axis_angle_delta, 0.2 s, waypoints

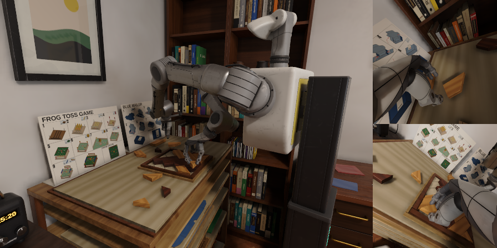R 351 122 86, 4 1 -100, 97 25 4, 19, tips 15 31 134, 26 67 135, 7 65 135, -11 47 60. L 744 -99 91, 2 -2 -100, -76 64 -3, 54, tips 13 -16 134, 26 -85 136, 7 -86 136, -11 -44 71. Base. Camera -177 790 449, 63 -74 -22, -76 -65 1

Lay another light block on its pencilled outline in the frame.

right position: 0.1 0.2 0.0; rotation: -0.46 -0.17 0.87 0.1; gripper: 0.5; thumb: 0.1 1.3 -0.3; index: -0.2 -0.8 -0.3; middle: 0.0 -0.5 -0.2; ring: 0.0 0.0 0.0
left position: -0.1 0.1 0.1; rotation: -0.27 -0.67 -0.69 0.6; gripper: 5.5; thumb: 0.0 0.0 0.0; index: 0.0 0.0 0.0; middle: 0.0 0.0 0.0; ring: 0.0 0.0 0.0
base: 0.0 0.0 0.0
